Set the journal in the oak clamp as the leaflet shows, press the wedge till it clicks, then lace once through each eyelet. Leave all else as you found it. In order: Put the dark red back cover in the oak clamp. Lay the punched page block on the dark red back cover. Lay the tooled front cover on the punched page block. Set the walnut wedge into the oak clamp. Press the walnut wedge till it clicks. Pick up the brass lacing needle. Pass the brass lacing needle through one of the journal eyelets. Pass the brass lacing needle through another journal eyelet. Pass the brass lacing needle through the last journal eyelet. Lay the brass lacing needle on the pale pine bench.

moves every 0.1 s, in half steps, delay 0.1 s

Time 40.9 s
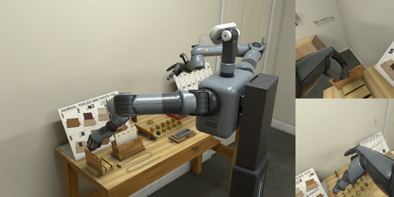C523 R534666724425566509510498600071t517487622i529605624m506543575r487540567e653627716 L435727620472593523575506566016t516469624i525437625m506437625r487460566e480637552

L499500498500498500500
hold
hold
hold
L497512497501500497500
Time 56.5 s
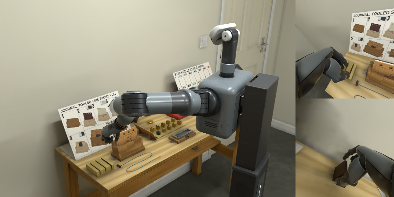C523 R479753768494596526450474583044t517505623i527587625m506544575r487540567e570687696 L458718624511592537599489498016t516470624i525437625m506437625r487459566e489627530

hold
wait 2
Rt500505500i500496500
hold
Ri500496500
Rt500503500i500496500
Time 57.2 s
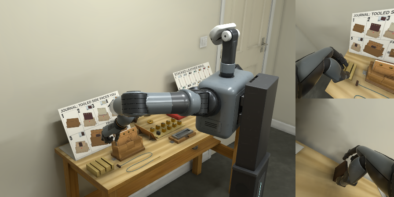C523 R479753768494596526450474583039t517508623i527584625m506544575r487540567e570687696 L458719624511592537599489498016t516470624i525437625m506437625r487459566e489627530

Rt500503500i500495500
Rt500503500i500495500
Rt500503500i500495500
Rt500503500i500495500
Rt500499500i500499500
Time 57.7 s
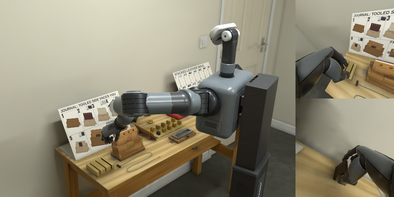C523 R479753768494596526450474583032t517512624i526577625m506544575r487540567e570687696 L458719624511592537599489498016t516470624i525437625m506437625r487459566e489627530

Rt500509499i499490498m500500499r500500498
Rt501520498i498481496m500500497r500500497
Rt502527495i498475493r500500497
Rm500500497r500500497
Rt504528494i498474492m500500497r500500497
Rm500500497r500500497
